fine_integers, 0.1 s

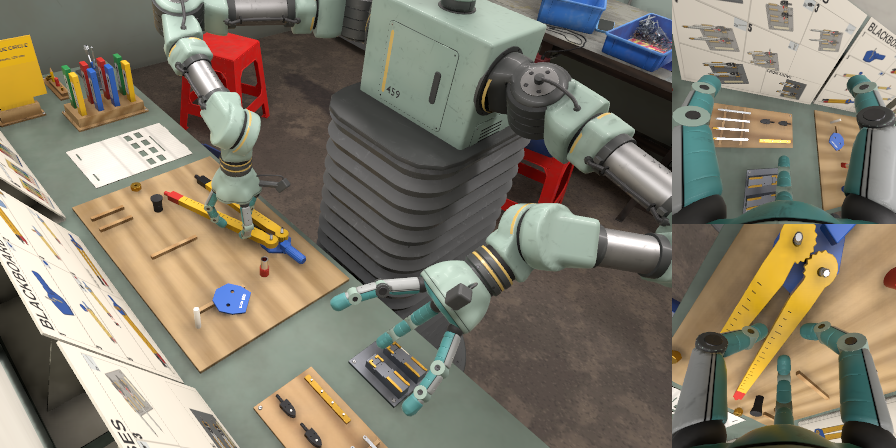R 412 -139 839, -3 -6 -100, 95 31 -5, 43, tips 0 -30 146, 25 15 146, -25 15 146. L 518 341 1039, 78 -25 -57, 32 -63 71, 142, tips 0 82 147, 71 -41 147, -71 -41 147. Base. Camera 855 556 1586, -54 -51 -67, -74 66 10
41164,-13908,83942,18318,25360,-1009,4297,0,-2975,14631,2536,1477,14634,-2542,1468,14608,51756,34067,103895,22043,8525,9624,14210,0,8200,14657,7109,-4103,14653,-7109,-4104,14653,0,0,0

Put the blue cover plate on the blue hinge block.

41160,-13899,87334,18309,25364,-1004,4320,0,-3069,14677,2506,1503,14606,-2520,1477,14621,51746,34063,103906,22044,8519,9638,14210,0,8202,14656,7111,-4104,14652,-7110,-4105,14652,-8,3,0
